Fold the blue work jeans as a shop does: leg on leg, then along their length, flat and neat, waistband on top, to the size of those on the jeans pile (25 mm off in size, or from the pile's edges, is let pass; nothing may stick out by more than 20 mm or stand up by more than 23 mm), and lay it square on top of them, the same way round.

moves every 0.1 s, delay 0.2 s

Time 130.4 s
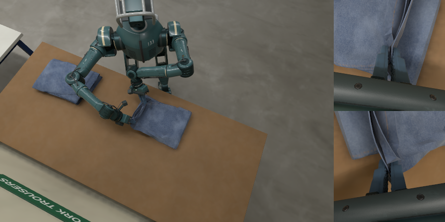C571 R448773327552586499579452463007e366736378 L462774357523580444421549537007e524713386

R498517501498500496500 L498517501498500496500
R498517501498500496500 L498517501498500496500
R498511500499500497500 L499512500
R500505500
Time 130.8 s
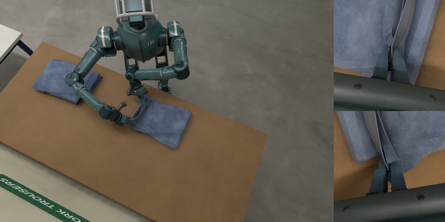C571 R447780327557582496576446464007e361741381 L461781358528576442424555535007e518716385

L501501500
hold
hold
R499502501 L499502500501500501500
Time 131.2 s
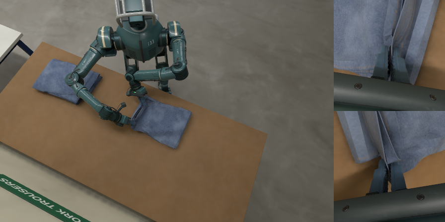C571 R447783327558581496575444465007e360743382 L461784358529576441425556535007e516718384

R498504501501500502515 L498503501501500502515
R496503502502500505500 L496502502502500505500
R495500502503500507526e505488496 L495500503504500507524
R493499503505500510500e509486494 L494500503505500510500e513502500
R492499503506500512522 L492500504506500512521e515502500
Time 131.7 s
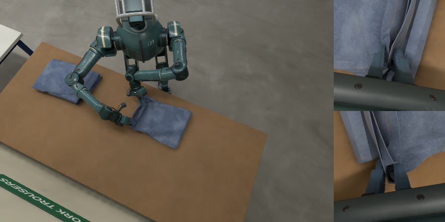C571 R446784328555583497577447464019e361742381 L460784358526577442423553536021e517718384

R492500504506500513500 L491500504506500513500
R491500504506500513520 L491501504506500513520
R491499504506500513500 L492500504506500513500
R492500504507500513520 L492500504506500513520
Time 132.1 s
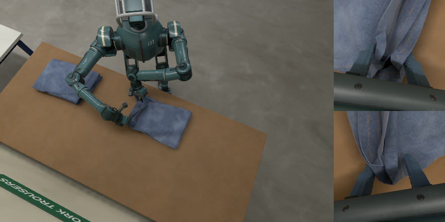C571 R442784329541591504584463461050e365737379 L457784360513585449415537539051e523720384

R493500504506500512500 L492500504506500512500
R492500504505500511514 L492500503506500511514
R493500504505500510500 L494500503505501510500
R496501503505500509500 L496500502504500509500
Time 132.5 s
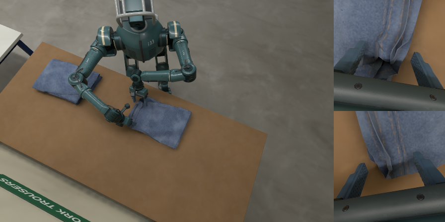C571 R439783331524596512589483458079e371733376 L453784362497590456410517541080e529724385

R498500501 L498501501502500505500
hold
hold
hold
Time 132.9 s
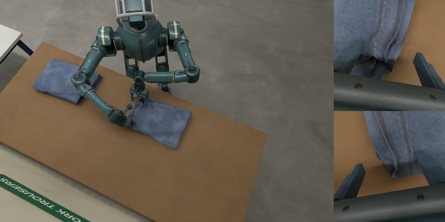C571 R437784332512598518591496458088e376732374 L451784362486591462409504542088e534727385

hold
R504504499501500502500 L503503499501500502500
R507508497501500504500 L506506498502500503500
R506509498501500503500 L506507497
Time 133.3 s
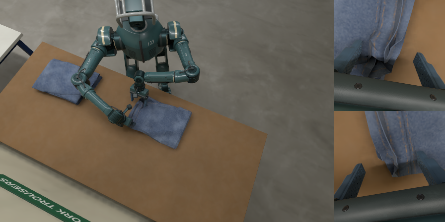C571 R437784332512598518591496458088e376732374 L451784362486591461409504542088e534727385

R501507501 L501506499
R495505504 L495504502500500501500
R492504506 L491503505
R489502506 L489502506
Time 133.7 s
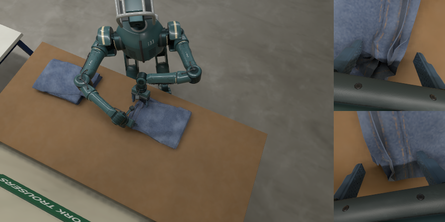C571 R438787332509598519591500458088e379733373 L452787362483591463409501542088e537729386

R488501506 L488501507
R488500506 L488500507
R489500506 L488500507
R488500506 L488501506
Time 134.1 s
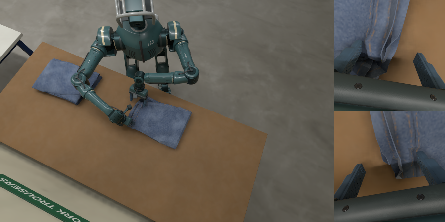C571 R434788334509598519591500458088e374733375 L448787364483591463409500542088e533730384

R488501507 L488501506500500500500
R488501507 L488501506
R489501507 L488501507
R489501506 L488501506
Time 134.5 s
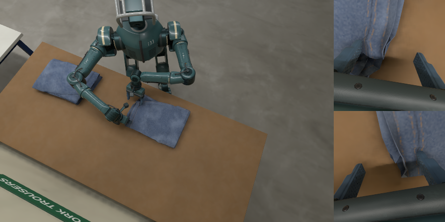C571 R429788337509598519591500458088e369733377 L443788367483591463409500542088e528730383

R489501506 L488501506
R488501506 L488501506
R488501506 L489501506
R488501506 L489501506
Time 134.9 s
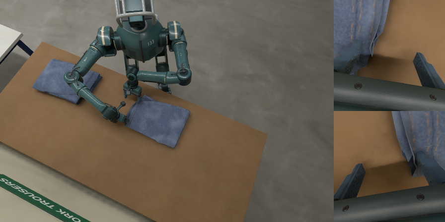C571 R424788339509598518591500458088e364733379 L438788369483591463409500542088e523730383

R489500506 L489500506
R492493505500500498500 L491495505499500498500
R495486503498500496500 L495489504498500496500
R499479500497500494500 L500481502497500494500
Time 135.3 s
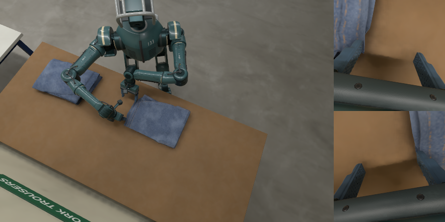C571 R419788342509598519591500458088e359734382 L433788372483591463409500542088e518731382

R503474498496500493500e492489507 L504475499496500493500
R508471495496500491500 L508472496496500491500e492474505
R513472494495500490500 L512472494495500489500
R517475492495500489500 L516474492495500489500
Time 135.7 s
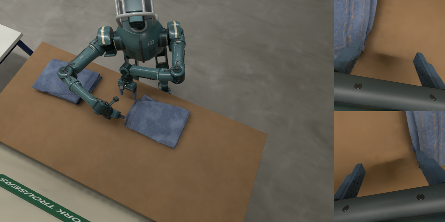C571 R420779342518597514590489458088e355731385 L434780372491591459410511542088e513725383

R520478490495500489500 L520478491495500489500
R521483489495500490500 L522482490495500490500
R521487490496500492500 L520486491496500492500
R513493494498500495500 L513493494498500495500
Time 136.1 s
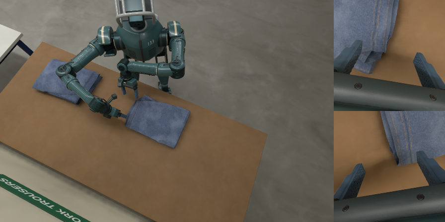C571 R427769338533594507587472459088e355729386 L441769369506588452413528541088e512715385

hold
hold
R500501500 L500500500
hold
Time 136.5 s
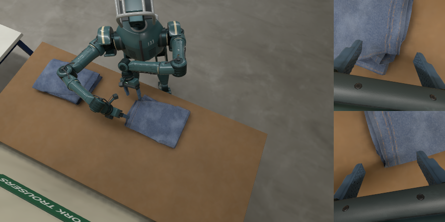C571 R431766336539592505585466460088e356729384 L445767367511586450415534540088e514712386

hold
R500500500500500500497 L499500500500500500497
R500501502500500498500 L498502500500499498500
R499503505500499497497 L497505500499499497496
R498506507500499496500 L496507500499499496500
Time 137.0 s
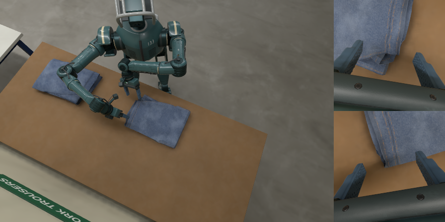C571 R431766336539592505585466460085e356729384 L445767367511586450415534540085e514712386

R499507507500499495495 L496508500499499495495
R500509507500498493500 L496510501499499494500
R500510508501498493495 L496512501499499494494
R499513508501498492500 L496514500499499493500
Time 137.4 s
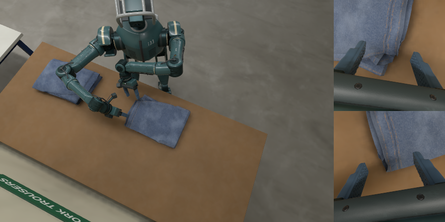C571 R431769339545589506583460461077e353731387 L444770367518584449417540538076e509712386

R500514507501498492494 L497515500499499492495
R500516505501498491500 L498516500498499492500
R502516504500498491496 L500517499498499493497
R501517502499498493500 L501517499498500494500
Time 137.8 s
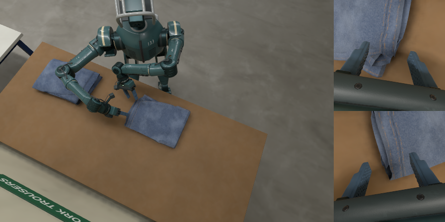C571 R431774342555583508579451463066e348737390 L442776367527581448421550536065e501714386

R501517500498499494500 L501516499498500494497
R501516499498500495500 L501514500498500495500
R502515499498500496496 L502513500498500496500
R502512499498500497500 L502511499498500497500
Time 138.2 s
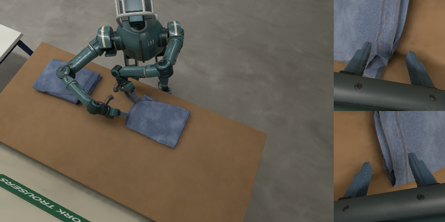C571 R431781342563577508574443465062e346742393 L443783367535577446426558534059e495717387

R503510499498500497500 L503509498499500498500
R506507497 L506506497
R511504495 L511504495500500499500
R514501493 L514502493
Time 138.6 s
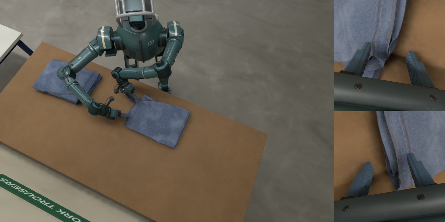C571 R432786342567574506571438467058e345745394 L444787366538574445428561533059e493719387

R516501493 L514500493
R516501493 L514499493
R514501494 L513499494
R512501494 L511500495
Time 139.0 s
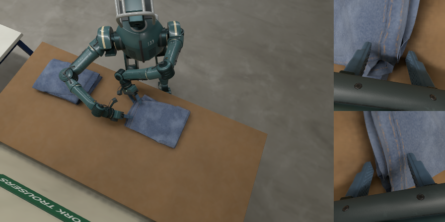C571 R438786339567574507572439467058e349746391 L449788364539574445429562533059e497719386

R510501495 L509500496
L506500497
R503501499
hold
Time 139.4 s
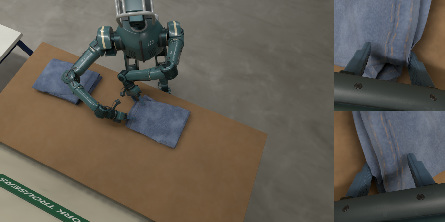C571 R442786337567574507572439467058e352746387 L454788362538574444429562533059e501718385

hold
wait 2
R503502499502500503500 L501502499502500505500
R504504498504500508500e512491490 L502503499504500509500
R504505498505500511500e517487486 L503504498506500512500
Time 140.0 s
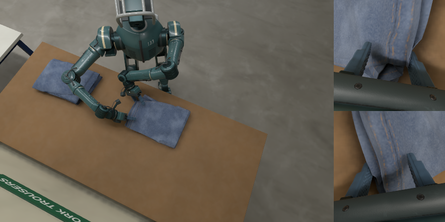C571 R442786337566575507572439467058e353746387 L454788362538574445428562533059e502718385

R503505499506500512500 L502505499506500513500
R502506499506500513500 L502505499506500513497
R501506499506501513500 L502505499506500513508
R501506499506501512500 L501504499506500512500
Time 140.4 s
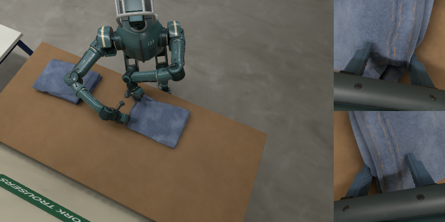C571 R444788337553584513581455463058e359742382 L455789361524584451419545537059e511719384

R501506500505500511500 L501505499506500511500
R500506500505500510500 L501505499505500510500
R500505500504500508500 L501504499504500508500
R500504500503500505500 L501503500502500505500
